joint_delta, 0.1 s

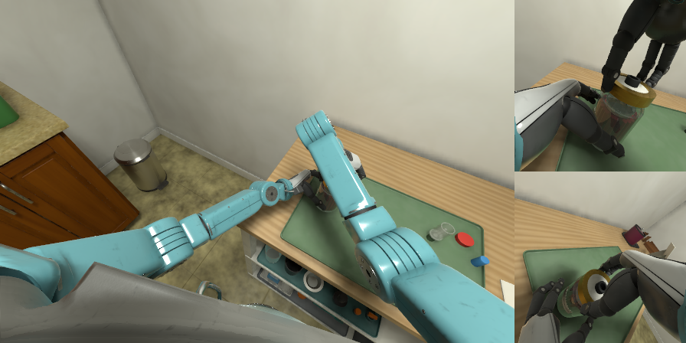R joints 44 -11 -33 65 -24 -115 98, 518 -115 138, 0 0 -100, 23 -97 0, 69, tips 17 7 125, 23 90 125, 5 91 125. L joints 29 2 -44 59 61 -17 25, 518 -96 61, 1 -86 -50, -100 -1 0, 96, tips 15 11 123, 21 -104 125, 4 -103 125. Torso joints 413. Base. Camera 109 19 642, 59 15 -79, 25 -97 0

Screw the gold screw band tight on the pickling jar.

R491516482530519511471485t501524498i499486500m501486499 L501494501495494501503500t500500500i500499500m500500500 B500500500
